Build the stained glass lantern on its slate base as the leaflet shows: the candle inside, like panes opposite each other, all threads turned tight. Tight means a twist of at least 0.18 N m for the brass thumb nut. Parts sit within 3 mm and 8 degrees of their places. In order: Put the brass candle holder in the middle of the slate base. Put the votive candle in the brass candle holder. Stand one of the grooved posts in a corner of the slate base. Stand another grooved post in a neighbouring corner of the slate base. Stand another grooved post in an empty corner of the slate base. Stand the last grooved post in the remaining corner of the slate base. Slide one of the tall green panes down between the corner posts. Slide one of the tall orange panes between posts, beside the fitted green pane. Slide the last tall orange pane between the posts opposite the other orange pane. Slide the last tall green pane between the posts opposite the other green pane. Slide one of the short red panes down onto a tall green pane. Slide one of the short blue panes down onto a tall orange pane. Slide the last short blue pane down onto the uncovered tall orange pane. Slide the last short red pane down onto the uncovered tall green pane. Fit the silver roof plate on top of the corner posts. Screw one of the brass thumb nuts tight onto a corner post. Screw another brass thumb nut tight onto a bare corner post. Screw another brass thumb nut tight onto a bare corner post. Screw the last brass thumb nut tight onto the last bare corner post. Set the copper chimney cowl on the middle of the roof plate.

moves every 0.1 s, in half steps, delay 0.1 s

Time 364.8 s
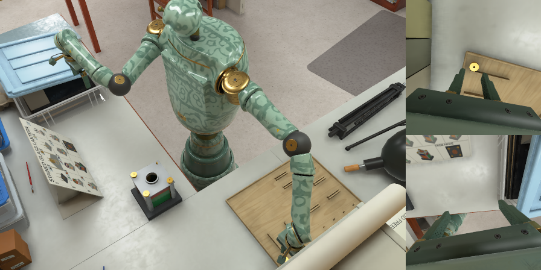C550 R351758549500600500434500575110e406732511 L569823367499600500441499581038e570724425

L497538507
L496546505
L497540502
L499524503
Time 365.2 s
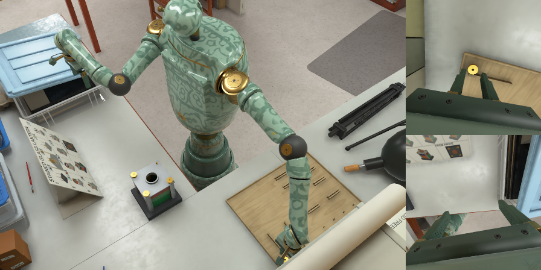C550 R351758549500600500434500575110e406732511 L568831368499600501441499581034e564729422

L501508502
hold
hold
hold
L500502500
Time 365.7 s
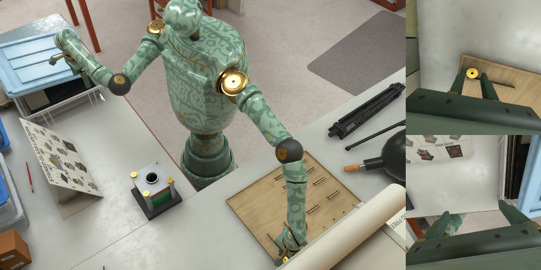C550 R351758549500600500434500575110e406732511 L568833368499600500441499581034e564729422

L500506500
L500508500
L501508502
L501508502
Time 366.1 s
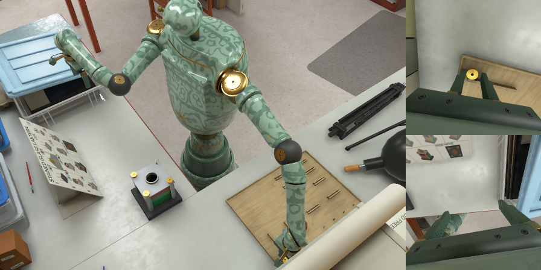C550 R351758549500600500434500575110e406732511 L568835368499600500441499581034e563731421

L500508500
hold
hold
hold
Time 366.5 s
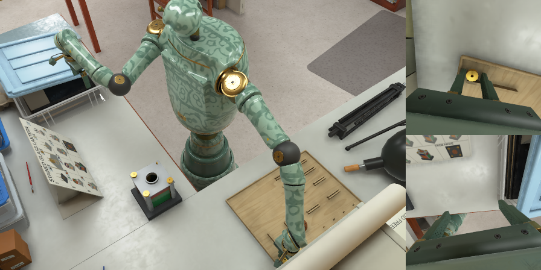C550 R351758549500600500434500575110e406732511 L568836368499600500441499581034e562732421

L501500502500500500466
hold
hold
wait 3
L500480500
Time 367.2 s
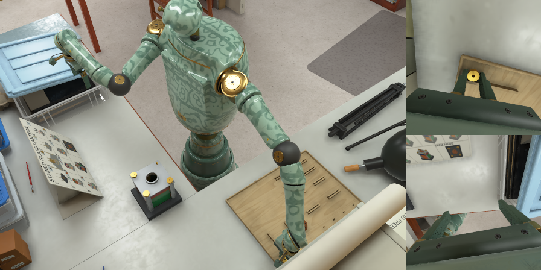C550 R351758549500600500434500575110e406732511 L568836368499600500441499581026e562732421

L495460503500498500500
L470448523501490502500
L441446544503480501500
L416450561500472500500
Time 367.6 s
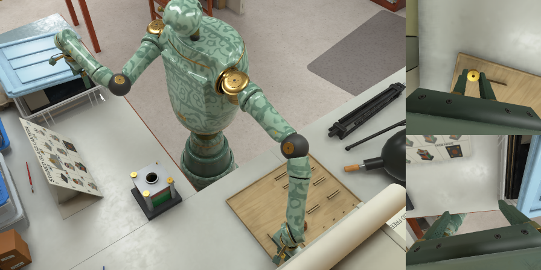C550 R351758549500600500434500575110e406732511 L562826373499600501435499576026e571723426

L401456568500466500500
L395460573500464500500
L394462575503464501500
L395462577503464501500
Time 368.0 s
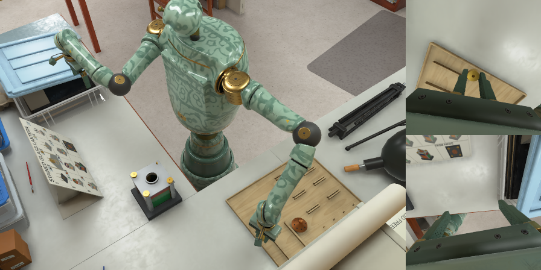C550 R351758549500600500434500575110e406732511 L540817388500600499418500557026e579719432

L394462575503464501500
L392462577503464501500
L394464578503464501500
L395464577502464499500
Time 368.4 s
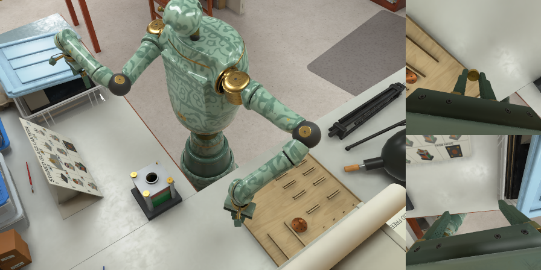C550 R351758549500600500434500575110e406732511 L518809404499600500406500533026e577719430

L394462575500464500500
L394462575501464502500
L396462574503464501500e426510451
L396462574503464501500e411506449
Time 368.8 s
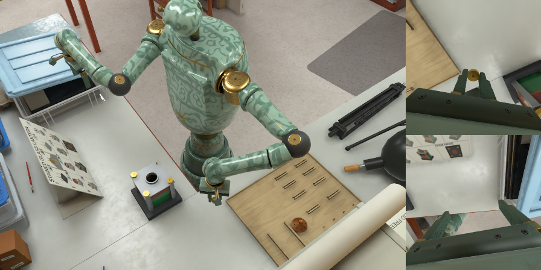C550 R351758549499600500434500575110e406732511 L495801420499600500400499507026e564722421

L397462573500464500500e397502451
L397464576500464500500e386506456
L396462574500464500500
L396462574503464501500
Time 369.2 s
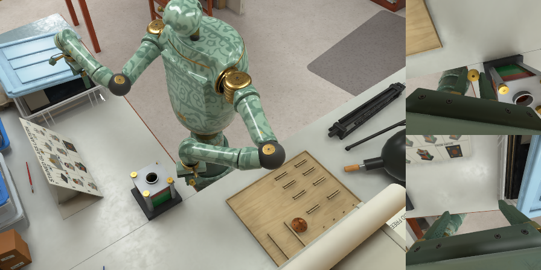C550 R351758549499600500434500575110e406732511 L473792436500600499402500480026e539723412

L396462574503464501500
L396462574501464502500
L399464572500466500500
L409470565500468500500
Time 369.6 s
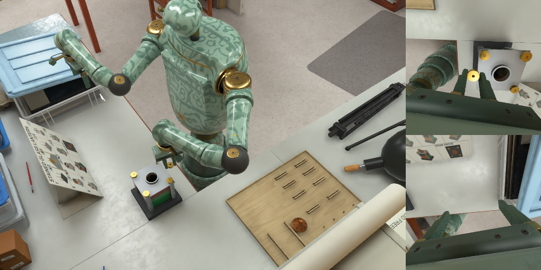C550 R351758549499600500434500575110e406732511 L451784452500600500411500455026e510724411

L426480554501474502500
L456502534501484502500
L483520514
L498520501e498506501
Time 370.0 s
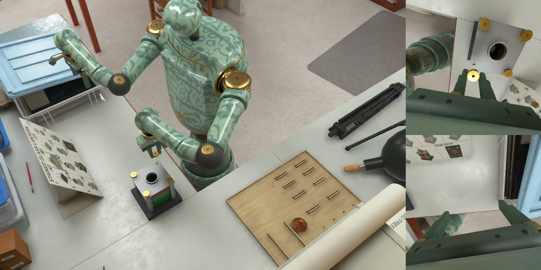C550 R351758549500600500434500575110e406732511 L440784461500600501417501444026e497726415

L502512499
L502506499
hold
hold
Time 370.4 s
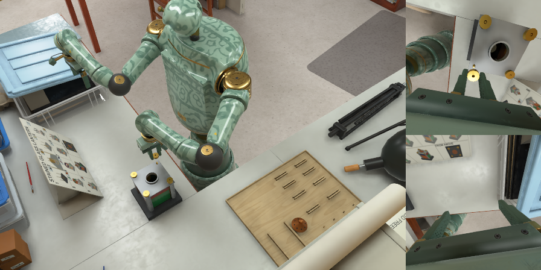C550 R351758549500600500434500575110e406732511 L440786460500600501417500444026e497727415

hold
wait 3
L500514500
L500530500
L500536500
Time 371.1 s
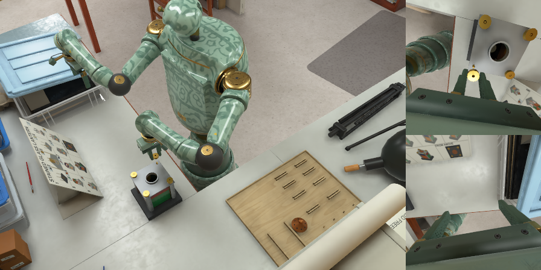C550 R351758549500600500434500575110e406732511 L440788460500600501417501444026e497729415

L498532501
L499528503
L501520502
L500510500
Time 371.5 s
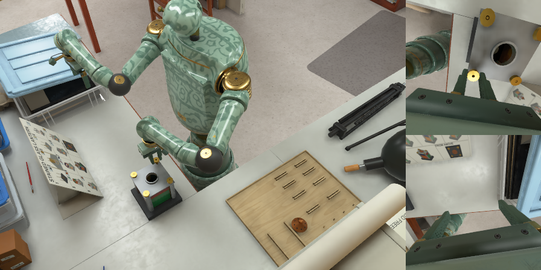C550 R351758549500600500434500575110e406732511 L440795460500600501417501444026e497732416

hold
hold
L501504502
L501510502498504501500
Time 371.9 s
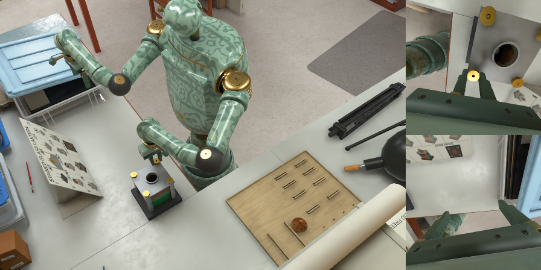C550 R351758549500600500434500575110e406732511 L440796460500600501417500444026e497733416

L500508500498532501500
L500502500501564502500
L500502500501588502500
L500502500498602501500
